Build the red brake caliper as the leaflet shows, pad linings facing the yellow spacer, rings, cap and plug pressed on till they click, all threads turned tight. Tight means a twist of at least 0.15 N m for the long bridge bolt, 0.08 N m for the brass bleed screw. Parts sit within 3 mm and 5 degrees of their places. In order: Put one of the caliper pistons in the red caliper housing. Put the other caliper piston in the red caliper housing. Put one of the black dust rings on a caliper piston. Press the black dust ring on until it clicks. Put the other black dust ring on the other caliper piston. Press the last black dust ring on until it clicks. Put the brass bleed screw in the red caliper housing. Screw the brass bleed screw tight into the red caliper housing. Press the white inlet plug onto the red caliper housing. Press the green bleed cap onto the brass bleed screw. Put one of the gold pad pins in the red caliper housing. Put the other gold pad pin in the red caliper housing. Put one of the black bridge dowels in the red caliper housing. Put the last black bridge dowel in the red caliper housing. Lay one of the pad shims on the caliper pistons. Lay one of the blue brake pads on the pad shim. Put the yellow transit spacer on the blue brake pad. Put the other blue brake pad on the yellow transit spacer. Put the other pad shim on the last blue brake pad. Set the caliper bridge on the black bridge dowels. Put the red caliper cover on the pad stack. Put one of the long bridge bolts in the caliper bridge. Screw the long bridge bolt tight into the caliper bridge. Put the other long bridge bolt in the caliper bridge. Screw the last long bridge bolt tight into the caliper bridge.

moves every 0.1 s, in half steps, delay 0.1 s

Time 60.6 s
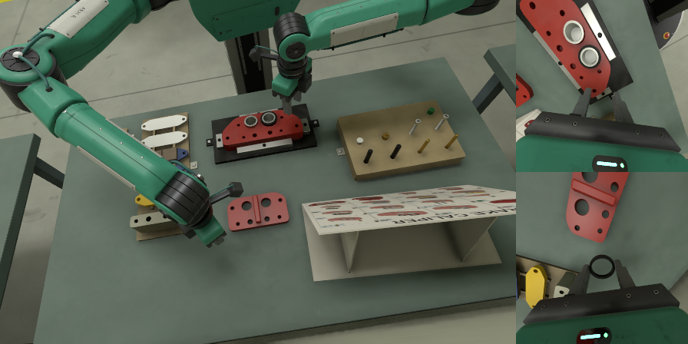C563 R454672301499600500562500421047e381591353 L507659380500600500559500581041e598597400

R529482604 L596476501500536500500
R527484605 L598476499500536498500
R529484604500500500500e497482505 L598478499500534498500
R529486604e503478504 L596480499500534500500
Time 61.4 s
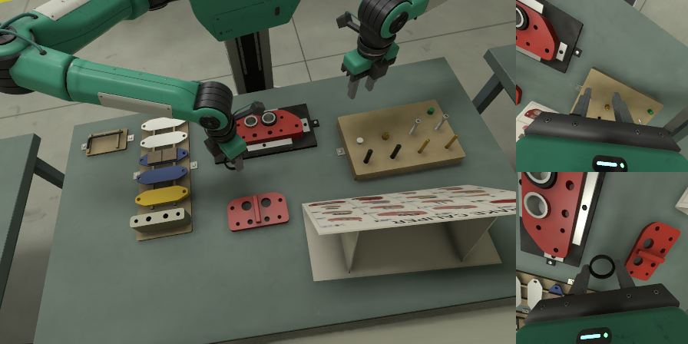C563 R465666345500600500561500421047e377583356 L549650379499600500592501539041e625596433

R530498606e538490488 L582498500500530498500
R527502601e542492487 L565502499500524500500
R523510591e544498485 L543508499500516500500
R519514574e542504485 L523510502500510498500
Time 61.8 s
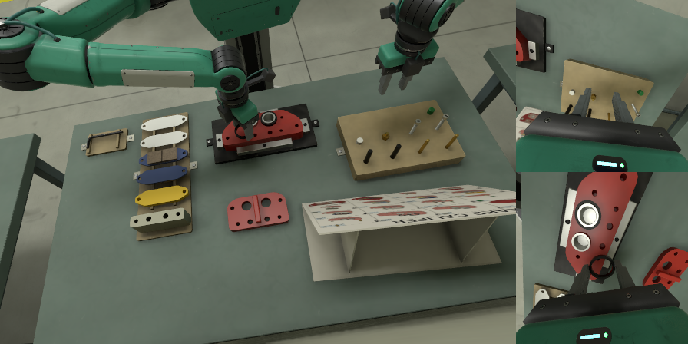C563 R472665368500600500561500421047e385580354 L567649378499600500598501518041e631598447

R511516547500500498500e531508490 L508508500
R505516525e517510493
R500510510
L496498503
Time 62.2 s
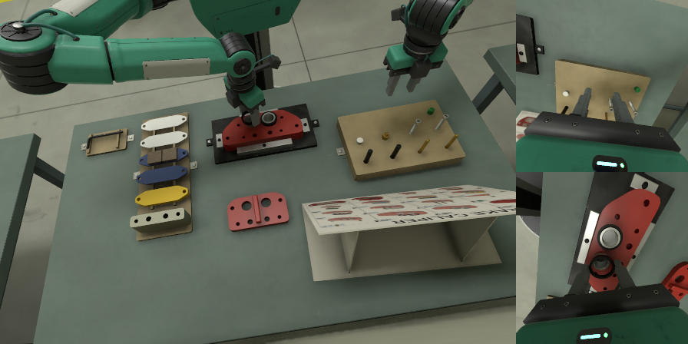C563 R475669379500600500561500421047e392581352 L571651378500600500599500514041e632598449

hold
hold
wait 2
L496498501
R496500501 L494498499
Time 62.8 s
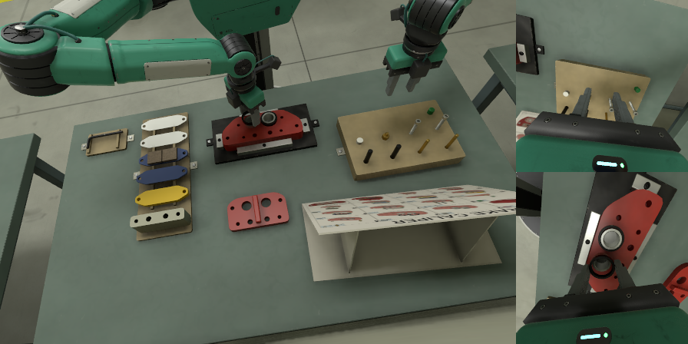C563 R475669379500600500561500421047e392581352 L570651378500600500599500514041e632598449

hold
hold
L498498502
hold
R498498502
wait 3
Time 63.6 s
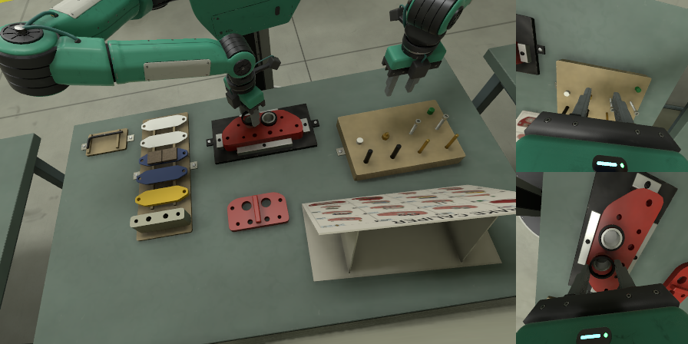C563 R474669379500600500561500421047e392581352 L570651378500600500599500514041e631598448

R498502502502500500500
R500506502
R500510502502500500500
R498512502502500500500
R498512502
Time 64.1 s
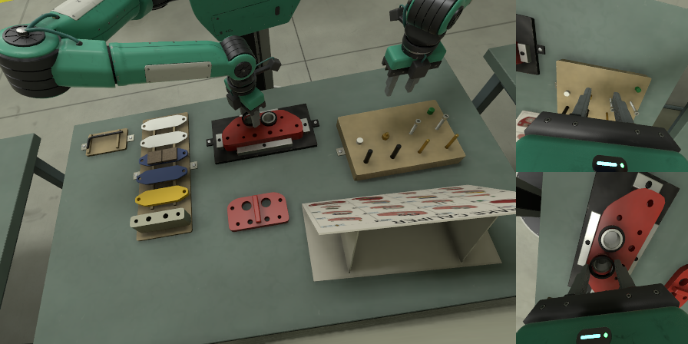C563 R475671379500600501561501421047e392583351 L570651378500600500599500514041e631598448

R498512500
R498512500
R498510502
hold
